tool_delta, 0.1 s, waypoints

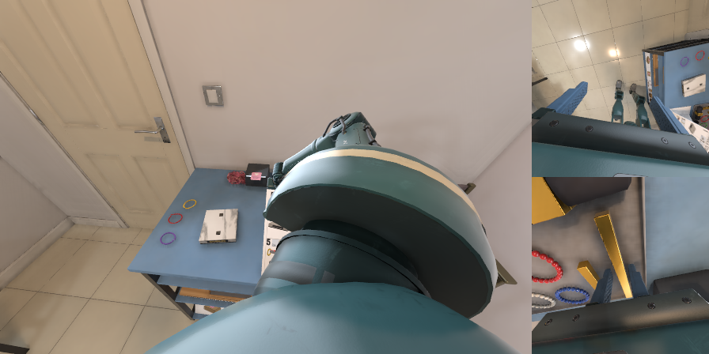R 66 617 610, 4 94 34, -99 0 12, 29. L -539 144 -18, 0 100 0, 51 0 86, 110. Base. Head -59 40. Camera 644, 0 64 77, 100 0 0

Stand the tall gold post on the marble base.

R502500509500500500500 L500500501 B500500500 E501500
